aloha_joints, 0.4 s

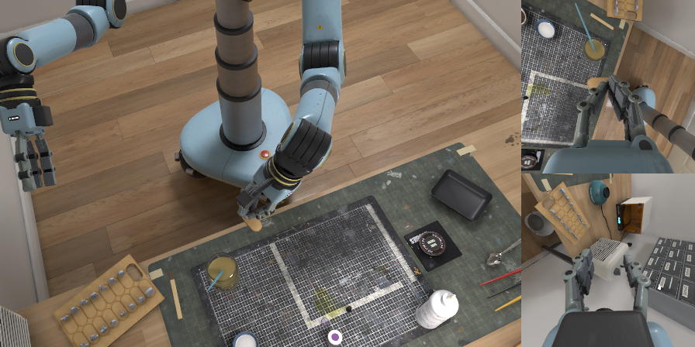R joints 59 -11 60 16 -69 -115, 776 -37 1075, 68 44 -59, 49 32 81, 52. L joints 52 20 67 39 -105 154, 641 328 977, 24 -36 -90, -46 -86 22, 3. Torso joints 447. Camera 991 505 1788, -47 -20 -86, -37 93 -2
[0.907, 0.349, 1.165, 0.672, -1.832, 2.692, 0.03, 1.030, -0.200, 1.056, 0.273, -1.197, -2.013, 0.50, 0.447]

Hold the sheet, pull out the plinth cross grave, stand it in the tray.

[0.700, 0.586, 1.247, 0.954, -1.761, 2.661, 0.00, 1.030, -0.200, 1.056, 0.272, -1.197, -2.013, 0.50, 0.447]
